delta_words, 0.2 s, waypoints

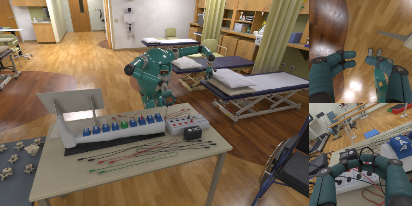R 145 706 1233, 28 41 -87, -94 30 -17, 2, tips 0 -11 129, 12 8 130, -12 9 130. L 586 716 1811, 0 100 0, -74 0 -67, 18, tips 0 18 129, 12 -17 131, -12 -17 131. Base. Camera 912, 1 49 87, 100 -2 0

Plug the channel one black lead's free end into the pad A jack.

R left 30 up 20 near 31 tipnear 13 ccw 3 tipleft 5 close 2t500516488i500486492m500486492 L right 0 open 1t500500500i500500500m500500500
